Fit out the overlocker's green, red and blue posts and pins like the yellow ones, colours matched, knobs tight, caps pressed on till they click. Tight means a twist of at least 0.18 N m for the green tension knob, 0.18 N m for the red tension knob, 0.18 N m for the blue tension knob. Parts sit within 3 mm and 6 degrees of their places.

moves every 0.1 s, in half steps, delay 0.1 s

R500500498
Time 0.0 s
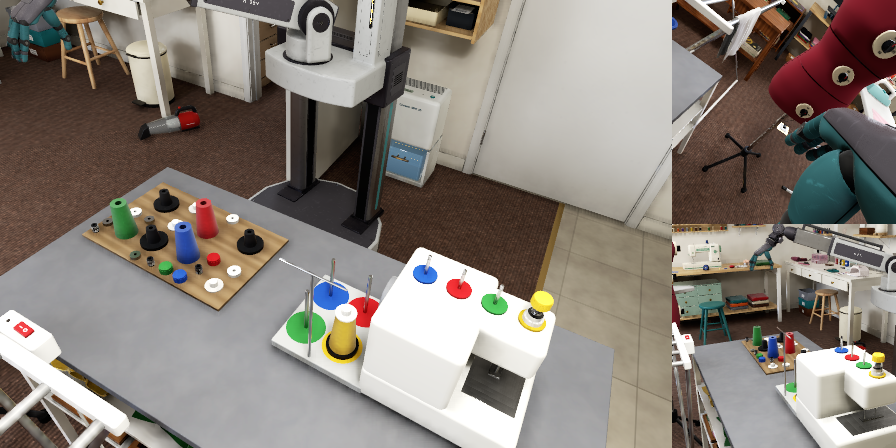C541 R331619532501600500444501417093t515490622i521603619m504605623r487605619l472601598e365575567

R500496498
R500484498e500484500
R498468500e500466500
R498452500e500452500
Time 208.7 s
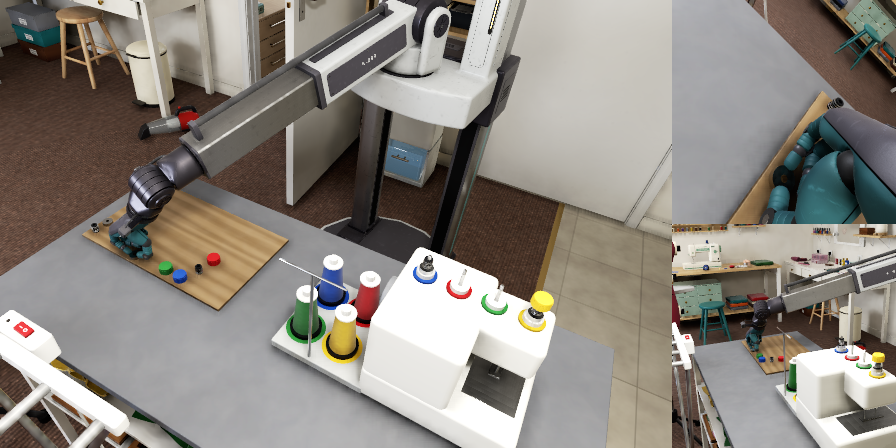C541 R396699443514599494409516539004t518530604i518563605m507534583r492530575l482531567e434638454

R500480498m500498496r500499496
R498476498m500499496r500499496l501500497
R498474500m500499496r500499496l501500498
hold
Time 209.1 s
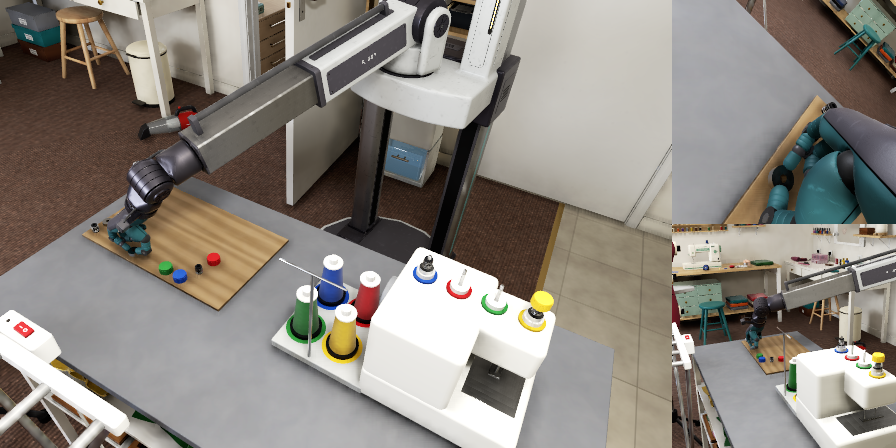C541 R396695443514599494409516539003t518530604i519563605m507533579r492529571l483531562e434634454

R500494500m500500497r500500497l500500499
hold
hold
R513478494500492500500m500500498r499500498l501501500
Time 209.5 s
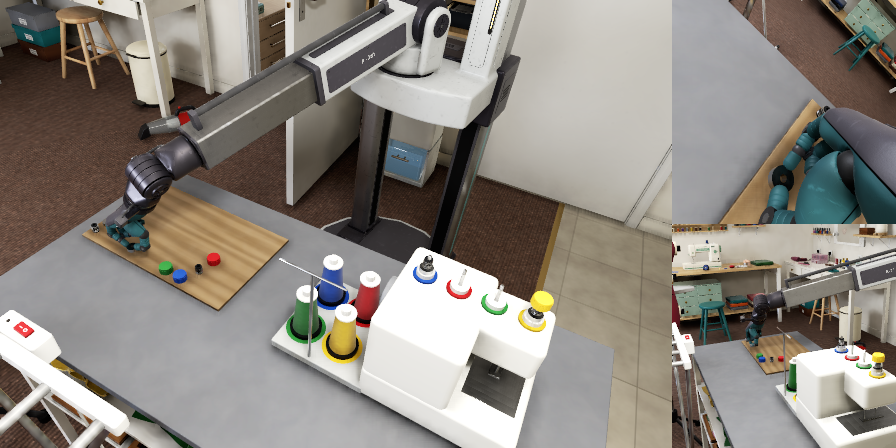C541 R396693443514599494409516539003t518530604i519563605m507532575r492529568l483530560e434633454

R532452486500482500500t499503498i500495497m500500498r499500497l501501499
R555436478500474500500m500500498
R574432470500470500500m500500498r500500497l501500499
R585432466500466500500
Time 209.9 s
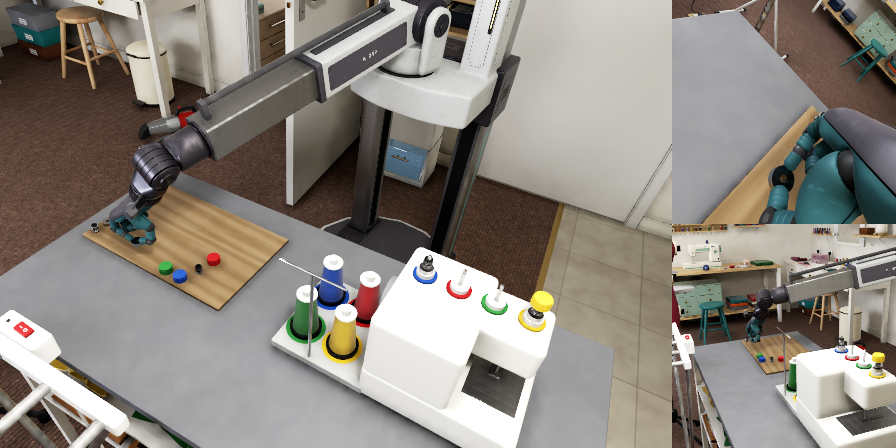C541 R405683439515599496405516526002t518530605i518563604m507533573r492529567l483531559e445623454

R587434466500466500500
R589438464502466500500
R591440461502466500500
R593442463500466498500
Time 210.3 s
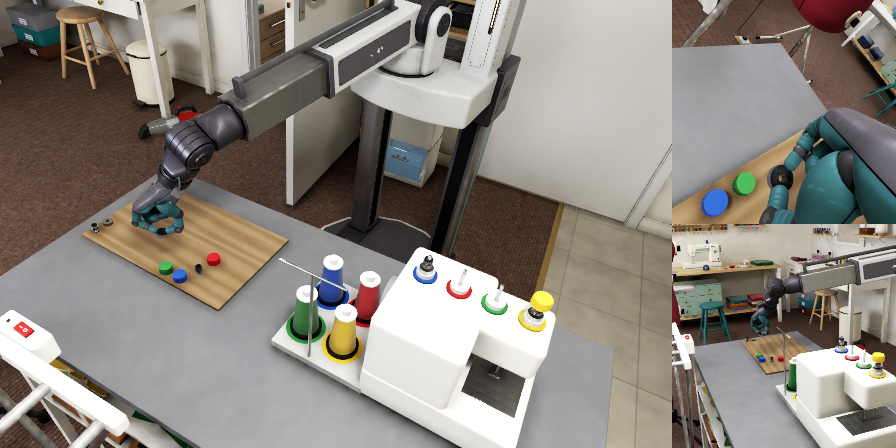C541 R421671433515599500401515505002t518531605i518562604m507533572r492529566l483531558e458613454

R591444463500466498500
R593446463500466498500
R593448461500468498500
R593448461500468498500
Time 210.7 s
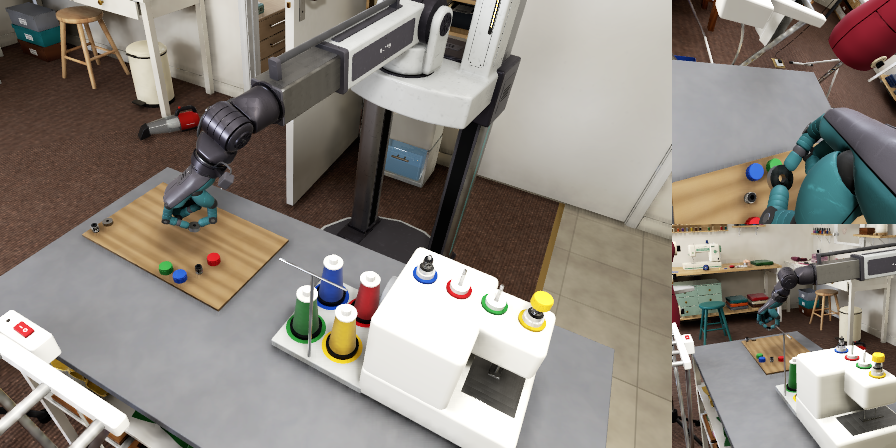C541 R441659425515599504403515480002t518531605i518562604m507533572r492529566l483531558e475603452

R594450461500466500500
R597452462500466500500
R597456462500466498500i501497499m500500499r500501498
R596458460500466498500
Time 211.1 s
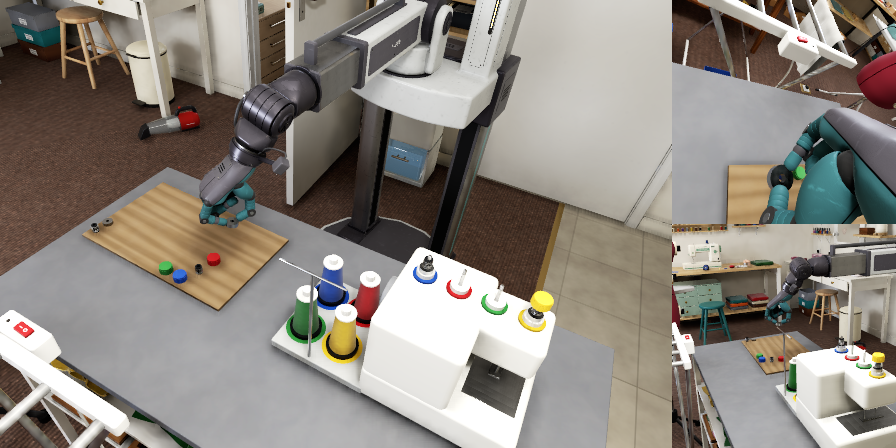C541 R461648417512599508411514457002t518531605i518562604m507533572r492529566l483531558e491594450

R598462460502466498500
R600464460500466498500
R600466458500466498500
R602468457500466498500
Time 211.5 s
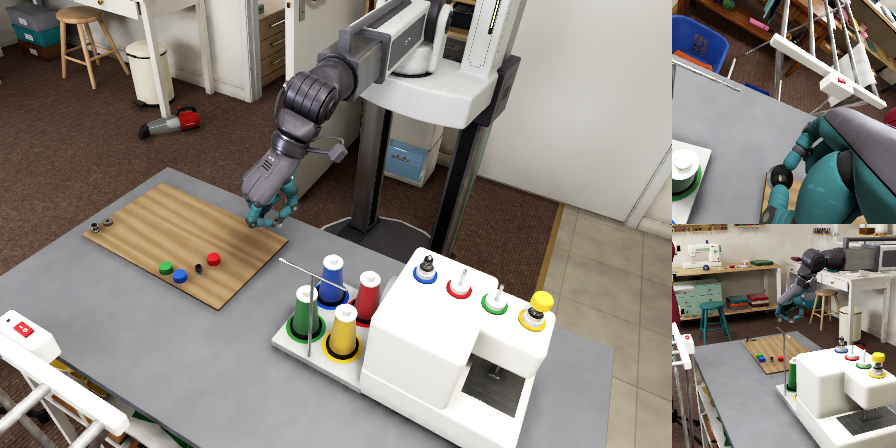C541 R485639408510599511427515434002t518531605i519563604m507533571r492529565l483531558e509585446

R602472457500468498500
R602476459500468498500
R602478459500466500500
R602482459500466498500
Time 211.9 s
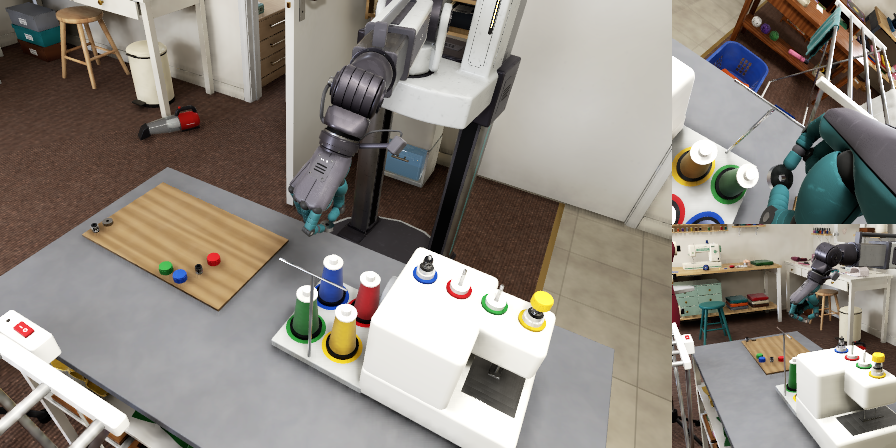C541 R505634400507599513442515420002t518531605i519563604m507533571r492529565l483531558e521582442

R602484457500466498500i500496499
R600486458500468498500
R598488460500468498500
R594492461500470498500t500503497
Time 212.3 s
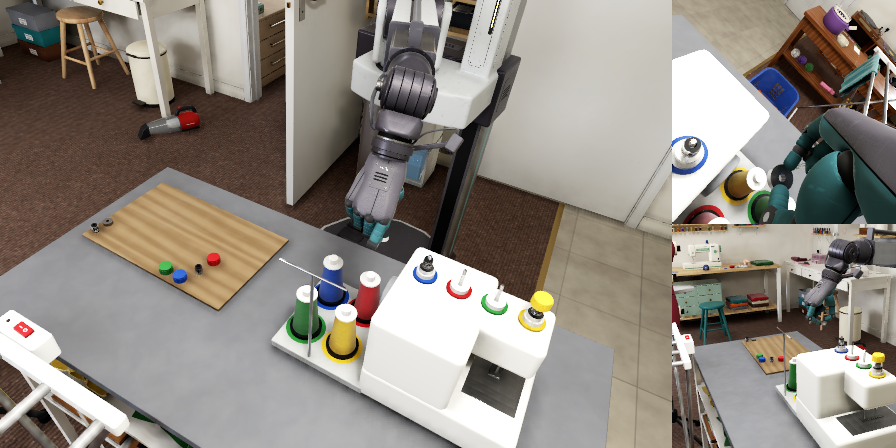C541 R530630391503599515466516407002t518531605i518563605m507533571r492529565l483531558e539578434

R593494461500472498500
R589500464500478498500
R581508467500486498500
R562518474
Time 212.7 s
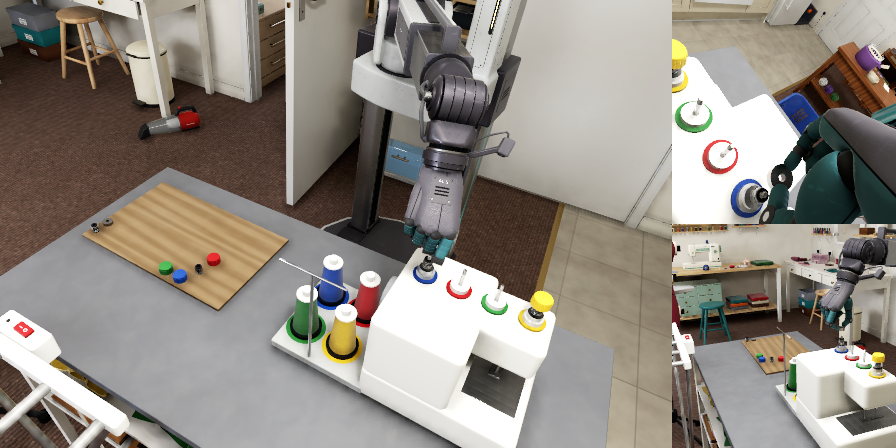C541 R547629384501599516483516403002t518531605i518563605m507533571r492529565l483531558e549577428

R542524482
R519518491
hold
hold
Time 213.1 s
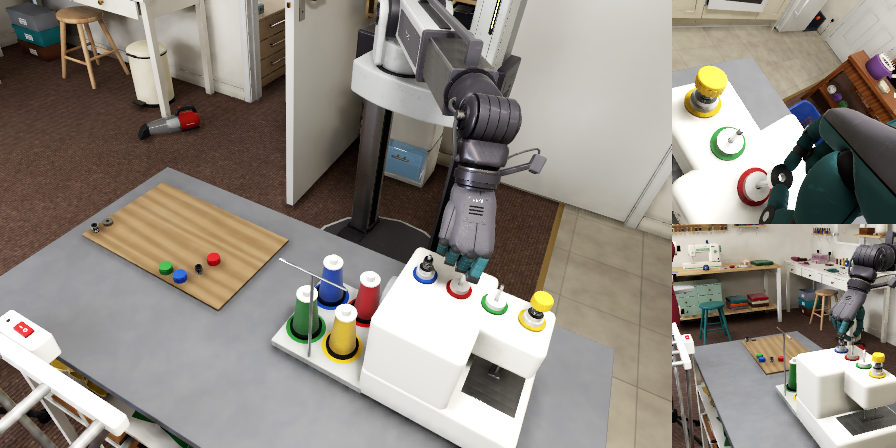C541 R558633379501599516485516402002t518531605i518563605m507533571r492529565l483531558e557581424

hold
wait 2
R496498501
hold
hold
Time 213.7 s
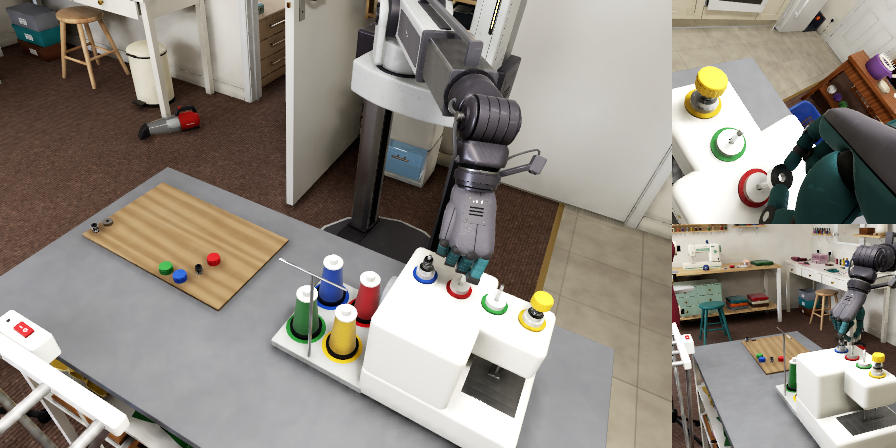C541 R557633379501599516485516402002t518531605i518563605m507533571r492529565l483531558e557581424

hold
R496502501
R494506503
R496510503
R498512500
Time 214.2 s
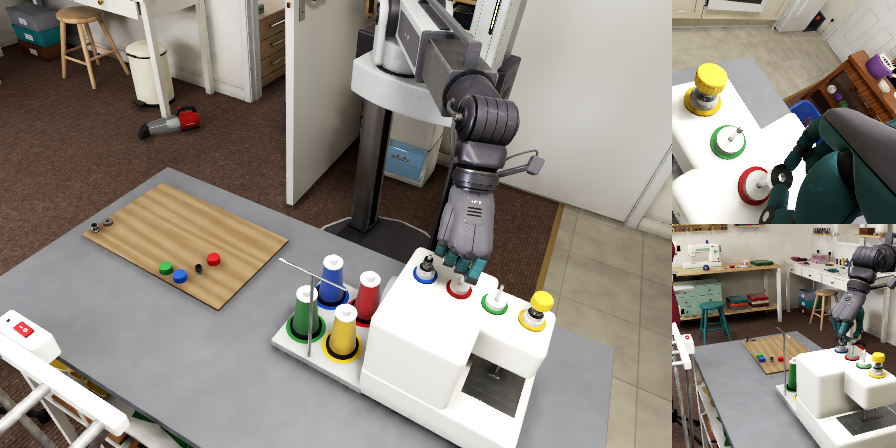C541 R557634380501599516485516402002t518531605i518563605m507533571r492529565l483531558e556581424

R498514500t498502497
R496518501
R496522501
R498524500
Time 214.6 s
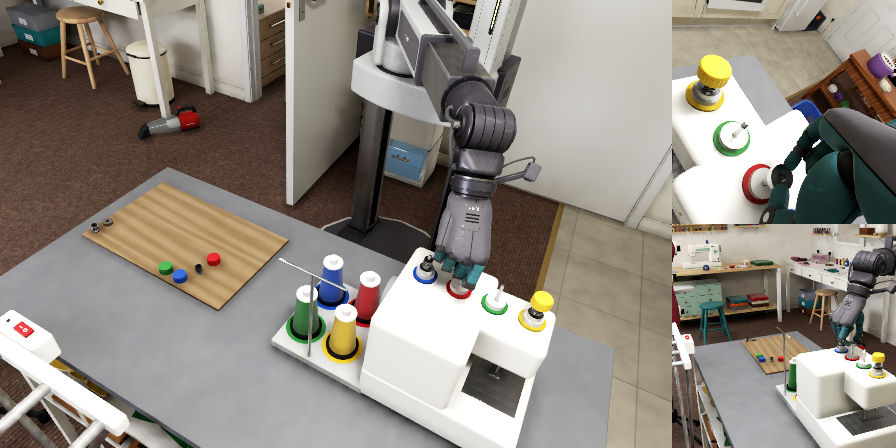C541 R557638380501599516485516402002t517531604i518563605m507533571r492529565l483531558e556585425

R498522500
R498520498
R498518498
R498516500
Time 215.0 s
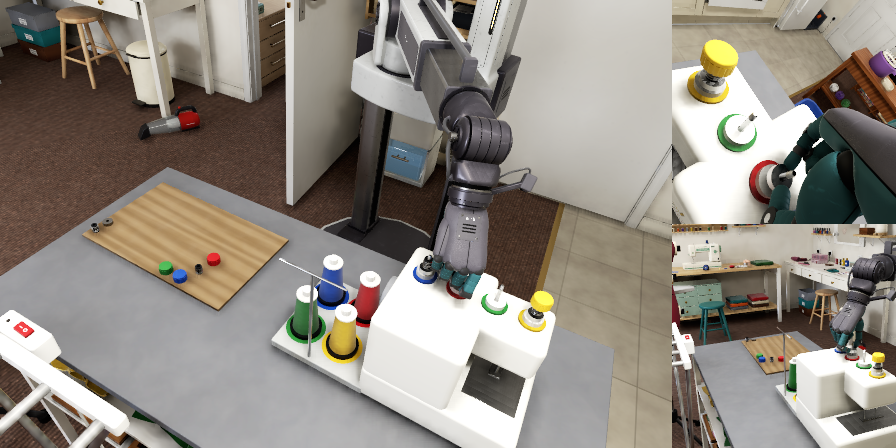C541 R557643380501599516485516402002t517531604i518563605m507533571r492529565l483531558e556589424

hold
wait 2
Rt500501499i500498499r500500499
R496500501500498500500t501500500i500501500r500500499l500500499
Rt500499500r499500500l499500500
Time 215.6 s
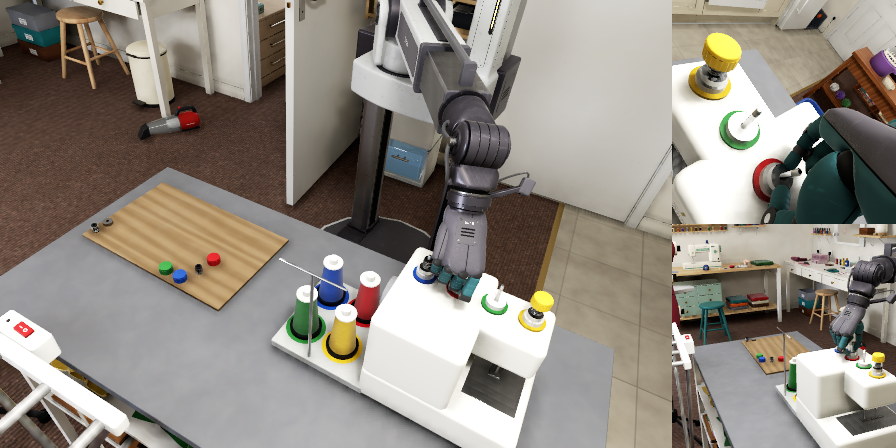C541 R557644380501599516485516402002t517531604i518563605m507533571r493529565l483531558e556590425

R498498498500500500500r499500500l500500501
R498478498t500498500i500501500r500500501l501500501
R498454500t500498500i500502500r501500500l501500500
R494442501500502500500t499495500i499506501m500500504r500500503l500500502
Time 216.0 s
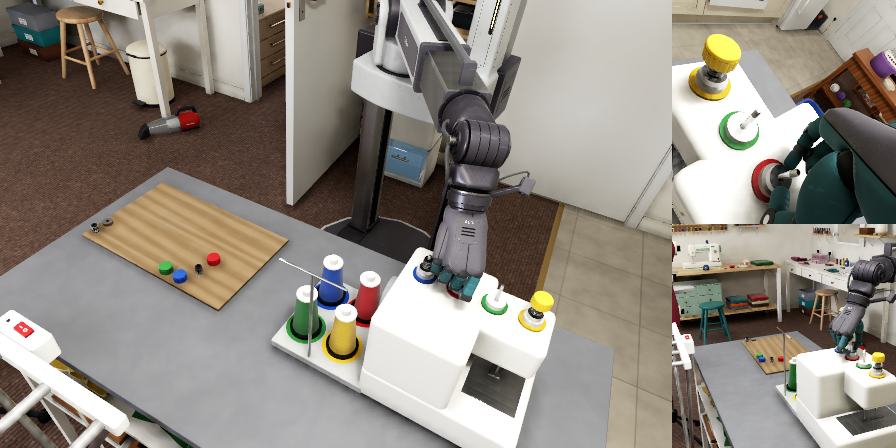C541 R557640380501599516486516402004t517529604i518565605m507533571r492529566l483531558e556586425

R484444501500504500500t500493500i499508500m500502508r499500505
R453458509502508500500t500495500i499506500m500502511r499499506l500501508
R422476518500512500500m499503510r499502508l500501507
R400496530500516500500m499502507r500501504
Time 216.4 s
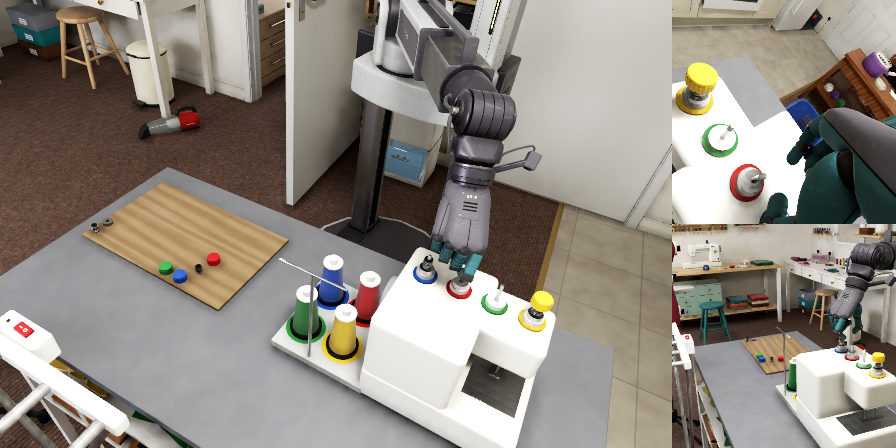C541 R553631380501599516483516403015t517523604i517572605m507534579r492529570l482531561e553579425

R393508540500518500500m500501503r500501503
R392518546500518500500m500501503r500501503l500501502
R395524547500518500500m500501502l500501502
R395528547500520500500l500501504
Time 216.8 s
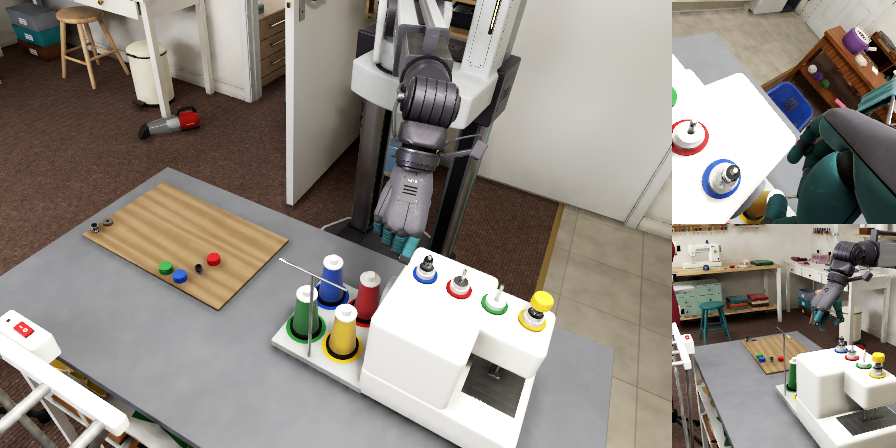C541 R529633390504599515469516406016t517523604i517573605m506536586r492531577l482532567e534581435

R397528547500520500500
R397530549500518500500
R397532551500518502500l500500501
R397534551500518502500
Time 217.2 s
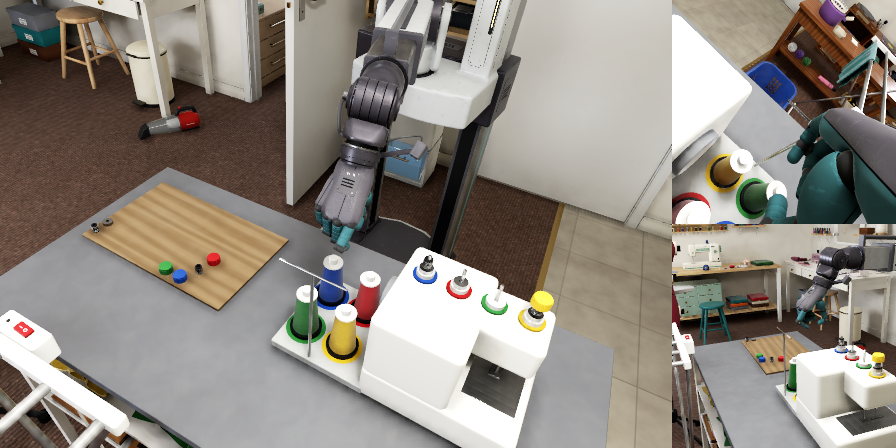C541 R508639400507599514457516411017t517523604i517573605m506536587r491531578l482533570e518587444

R399532551500518502500
R399532551500518500500l500500501
R399532551500520500500
R399532551502520500500
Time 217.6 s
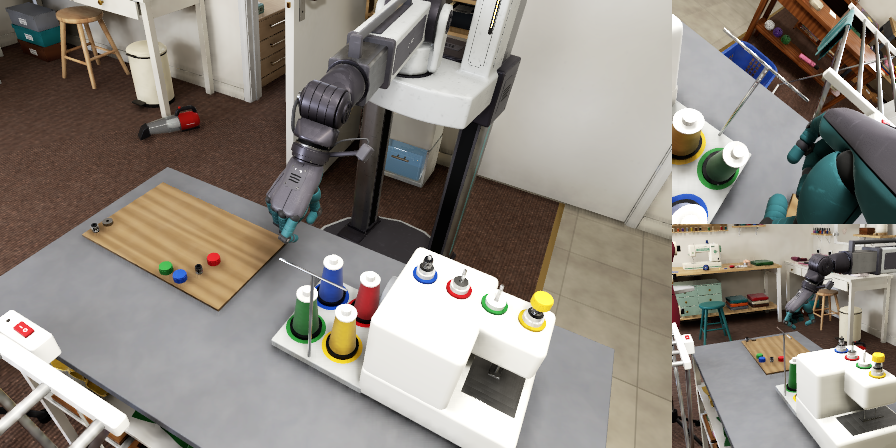C541 R487646411508599513445515418017t517523604i517573605m506536587r491531578l482533570e503593453

R399534551502518502500
R399534549500518502500
R399534551500518502500
R399532551500518502500
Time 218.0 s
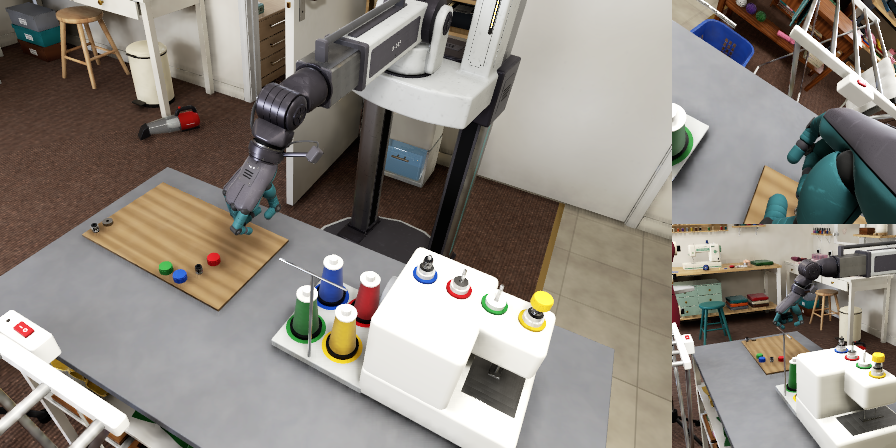C541 R469652420510599512436516425017t517523604i517573605m506536587r491531578l482532570e491597458

R399532551500518500500
R401534550500520500500
R401532550500520502500
R399532551500518502500
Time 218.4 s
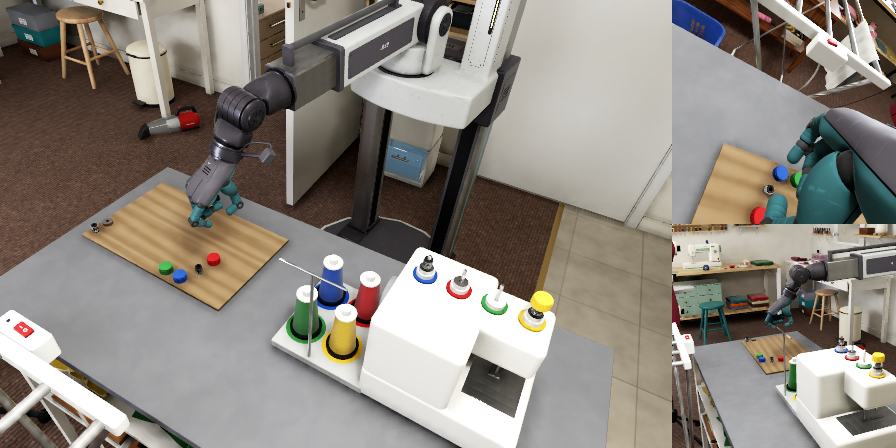C541 R445660432512599510425516436017t517523604i517573605m506536587r491531578l482532570e472604467

R399534551500518502500
R399534549500518502500
R401532550500520500500
R401534550500520500500
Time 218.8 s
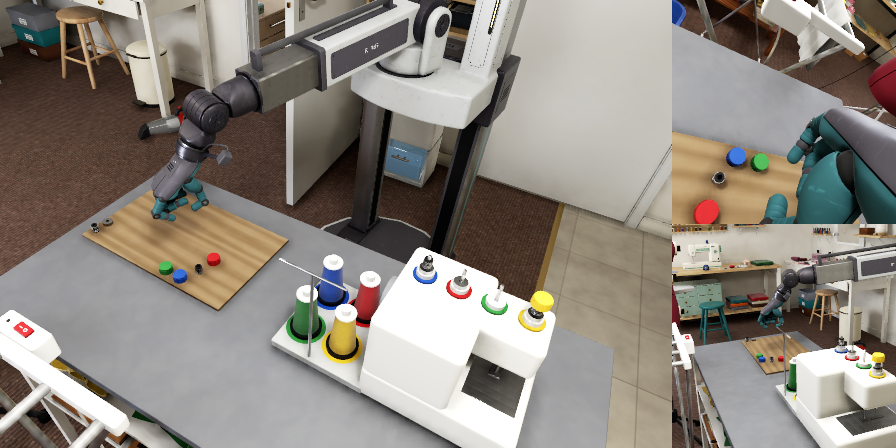C541 R424667443513599509417516446017t517523604i517573605m506536587r491531578l482532570e455610474

R401532550500518502500
R401532548500518502500
R405534548500518500500
R407536547500518500500
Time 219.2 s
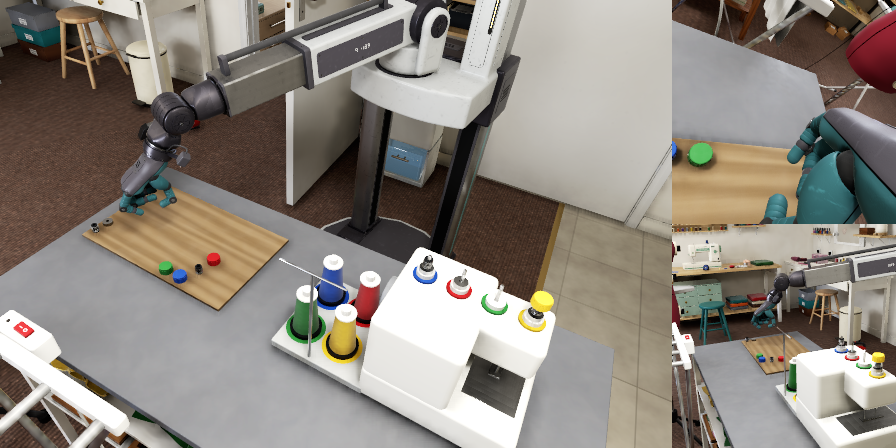C541 R406673452514599507411516457017t517523604i517573605m506536587r491531578l482532570e442615478

R411534545500516502500
R414534542500516502500
R418538541500516502500
R422540541
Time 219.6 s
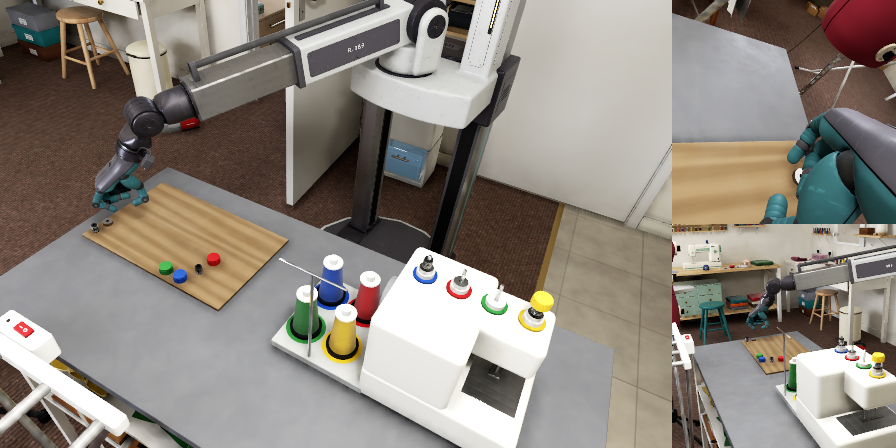C541 R385682463516599504406516470017t517523604i517573605m506536587r491531578l482532570e421624485

R431542535
R448542526
R465540519
R483524507
